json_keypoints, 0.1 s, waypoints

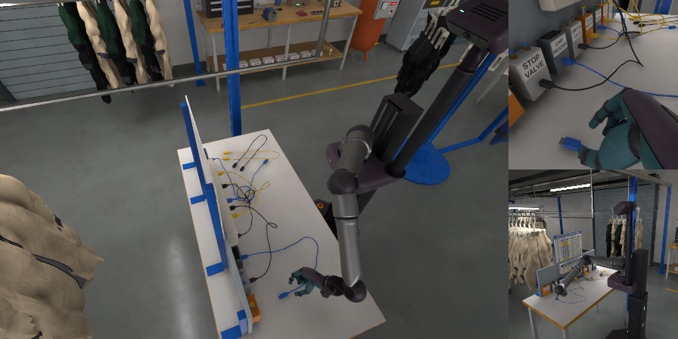R 539 409 64, 61 5 -79, 7 -100 0, 16, tips 15 25 125, 15 69 125, 6 44 74, -9 40 66, -21 39 60. Base. Camera 792 602 1087, -23 -61 -76, -94 34 1
{"arm": {"points": [466.0, 403.0, 158.5, 538.0, 426.9, 63.7, 540.7, 390.5, 63.6], "thumb": [14.9, 24.7, 124.5], "index": [15.2, 68.6, 125.5], "middle": [6.0, 43.7, 74.4], "ring": [-9.5, 39.8, 66.0], "little": [-21.1, 38.8, 59.9]}, "base": [0.0, 0.0, 0.000]}

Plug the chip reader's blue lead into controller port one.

{"arm": {"points": [495.0, 404.8, 143.6, 567.0, 429.0, 48.8, 569.7, 392.1, 48.7], "thumb": [15.0, 24.0, 124.5], "index": [15.0, 69.3, 125.5], "middle": [5.9, 43.7, 74.5], "ring": [-9.6, 39.9, 65.3], "little": [-20.9, 38.8, 60.0]}, "base": [0.4, 0.8, 0.000]}
